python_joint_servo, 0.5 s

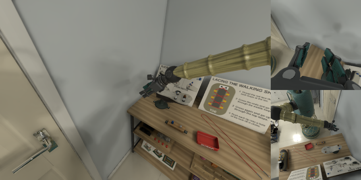R joints 131 18 49 109 -34 -17 141, 705 163 264, 18 66 -73, 98 -10 15, 50. Torso joints 605. Camera 134 28 672, 78 28 -56, 34 -94 0
arm.servo_j([2.289, 0.321, 0.855, 1.896, -0.600, -0.300, 2.456])
arm.gripper.move(0.050)
torso.move(0.605)

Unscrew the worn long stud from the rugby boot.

arm.servo_j([2.255, 0.097, 0.733, 1.393, -0.476, -0.944, 2.617])
